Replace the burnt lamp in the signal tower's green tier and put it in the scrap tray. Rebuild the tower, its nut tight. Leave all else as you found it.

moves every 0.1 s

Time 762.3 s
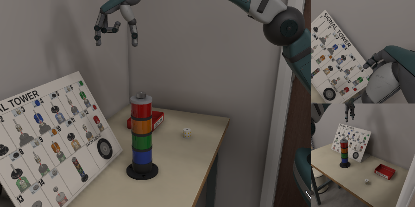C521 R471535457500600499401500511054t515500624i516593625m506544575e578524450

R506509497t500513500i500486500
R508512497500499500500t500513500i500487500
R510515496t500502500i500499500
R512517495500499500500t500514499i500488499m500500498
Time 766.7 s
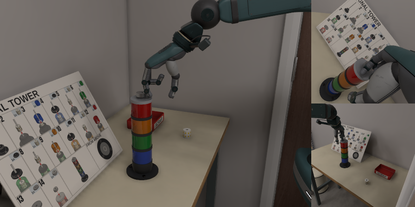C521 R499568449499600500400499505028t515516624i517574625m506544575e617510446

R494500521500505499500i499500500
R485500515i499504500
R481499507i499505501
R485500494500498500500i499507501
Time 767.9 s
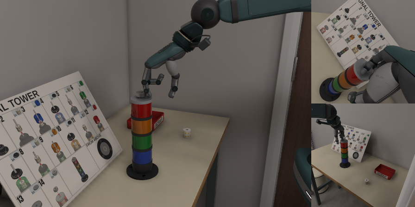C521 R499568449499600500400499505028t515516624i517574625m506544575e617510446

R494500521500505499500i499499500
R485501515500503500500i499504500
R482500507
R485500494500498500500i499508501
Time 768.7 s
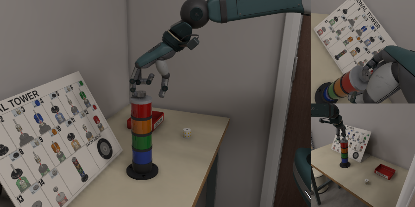C521 R493568448500600500400500504035t515516624i514588625m506544575e611511446

R517500492i503488500
R519500504500501500500i502486500
R516500514500503499500i500486500
R505500521500505499500i499491500
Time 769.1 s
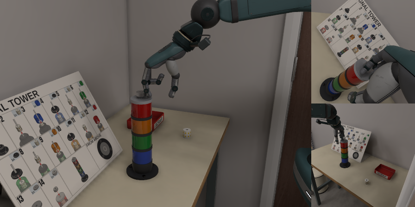C521 R500568450500600500400500506028t515516624i517574625m506544575e617510446

R494500522500505500500i499497500
R485500515500503500500i499503500
R482500507i499505500
R485500494500498500500i499508500
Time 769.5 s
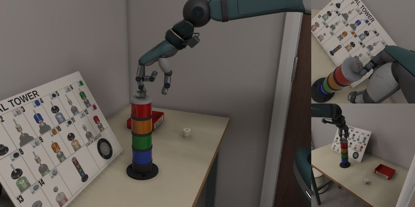C521 R494568455500600500400500510027t515516624i515573625m506544575e612511447

R492501483500496500500i499508500
R500500478500495500500i500505500
R504500477500495500500
R511500482i503491501
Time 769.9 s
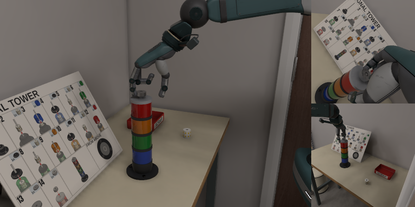C521 R493568448500600500400500504035t515516624i513588625m506544575e611511446

R518500491i503488501
R519500504500501500500i502485500
R516500514500503500500i500485499
R505500521500505500500i499491499
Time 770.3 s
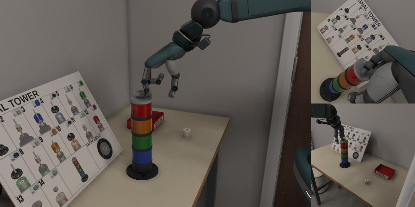C521 R500568450499600500400499506027t515516624i516573625m506544575e617510446

R494500522500505500500i499498500
R485501515i499503500
R482500508i499505500
R487500504i499507501
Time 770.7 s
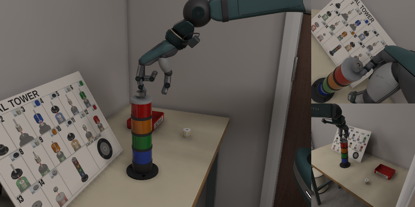C521 R494568455500600500401500510027t515516624i515574625m506544575e612511447

R494501501i499507501
R500499500500500500500
Ri500501500
Ri500499500
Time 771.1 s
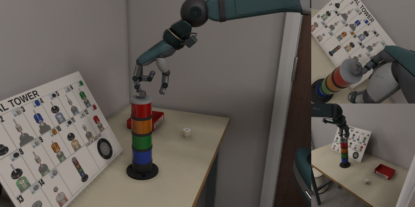C521 R493568455500600500401500510030t515516624i515578626m506544575e611511447

R500500499
R499499491500498500500
R498499482500496500500
R500499478500495500500
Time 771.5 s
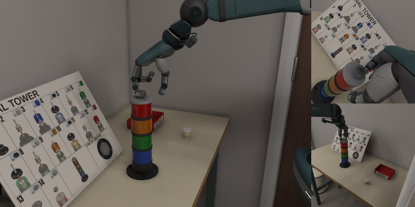C521 R493567452500600500400500507033t515516624i512584625m506544575e610511447

R504500477500495500500i503495500
R512500483i504489500
R518499493i503485499
R518499504500501500500i501484499
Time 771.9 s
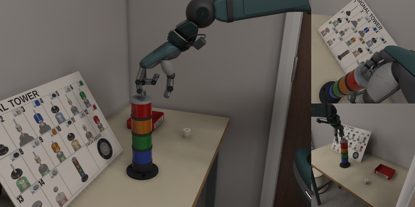C521 R496567446500600500400500503031t515516624i517582625m506544575e614510446

R514499514500503500500i500488499
R504500520500505499500i499498500
R494500520500505499500i499504501
R485501515500503500500i499506501
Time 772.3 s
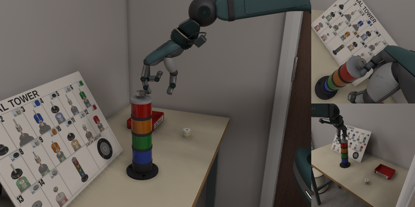C521 R498567454500600500400500509027t515516624i516574625m506544575e616510446

R481500506
R485500494500498500500i499505500
R492501483500496500500
R500500478500495500500i501504500
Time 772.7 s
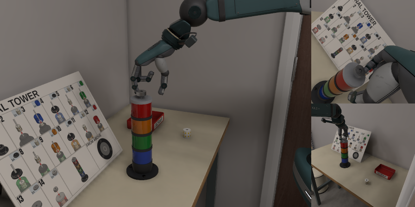C521 R493567453500600500400500508031t515516624i513582625m506544575e610511447

R502500478500495500500
R495500486i503490500
R487500496i501489500
R484500507500501500500i500493500
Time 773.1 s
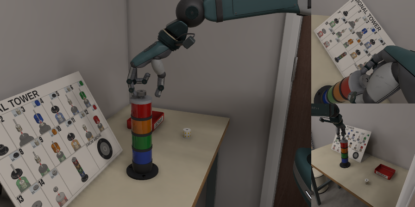C521 R489567447500600500400500504029t515516624i516577625m506544575e608511446

R489499512500503500500i500499500
R495498510
R499499504
hold
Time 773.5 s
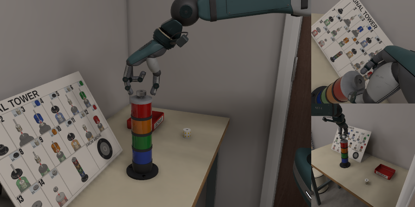C521 R487567451500600500400500506029t515516624i516577625m506544575e605512447

hold
Rt500505500i499496500
hold
Ri500496500
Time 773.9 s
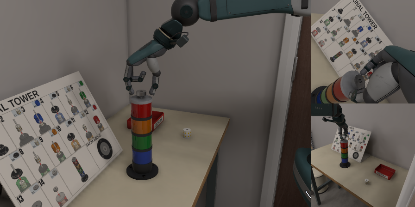C521 R487567451500600500400500506023t515520624i515574625m506543574e605512447

Rt500504500i500495500
Rt500504500
Ri500496500
Rt500504500i500495500
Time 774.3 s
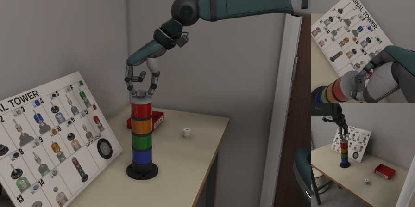C521 R487567451500600500400500506017t515524624i515569625m506543574e605512447

Rt500504500
Rt500504500i500495500
Rt500504500i500501500
R500500500t500504500i500501500
Rt499500500i500498500
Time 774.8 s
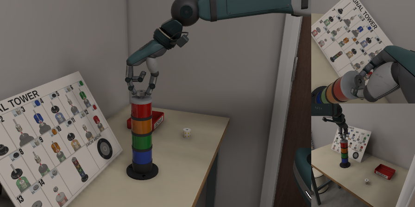C521 R487567451500600500400500506012t516529624i515568626m506544575e605512447

Rt500503499i501492499m500500499
Rt500507498i501488497m500500497
Rt501511497i501487496m500500497
Rt501511497m500500497
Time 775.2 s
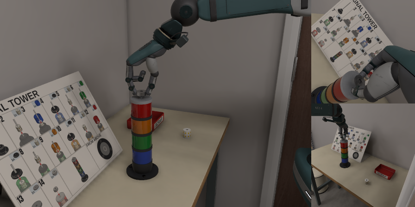C521 R487567451500600500400500506010t515529624i515565625m506544572e605512447

Rt501512497i502488497m500500497
Rm500500497
Rm500500497
Rt501511497m500500497
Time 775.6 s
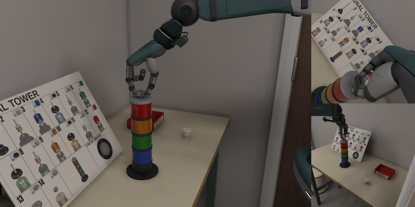C521 R487567451500600500400500506010t515529624i515565626m506544569e605512447

hold
R500498500m500500497
R500491500
R500484501
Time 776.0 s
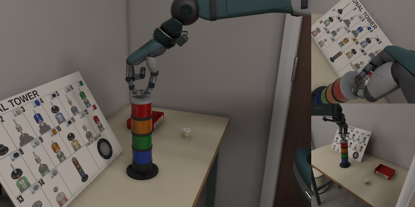C521 R487565451500600500400500506010t515529624i515565626m506544565e605512447

R499484504500501500500m500501498
R497489510500502500500
R492499521500504500500
R488509532500506500500
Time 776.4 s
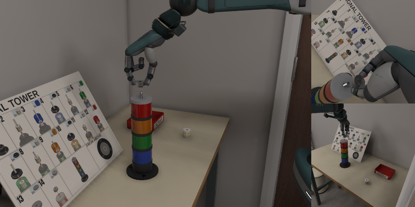C521 R486561455500600500400500509010t515529624i515565626m506545563e603513448

R486523539500508500500
R486533541500508500500
R486539540500507500500
R487541538501506501500
